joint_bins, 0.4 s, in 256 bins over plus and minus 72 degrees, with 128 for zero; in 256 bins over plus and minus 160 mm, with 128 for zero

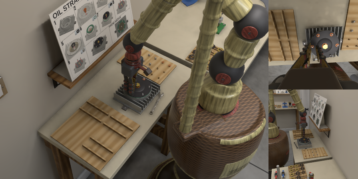R joints -42 -9 52 112 0 25 15, 305 246 94, 0 0 -100, 44 -90 0, 19. Torso joints 262. Camera -601 755 1329, 56 -32 -77, -47 -88 3

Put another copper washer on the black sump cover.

150 125 126 131 128 130 105 43 128
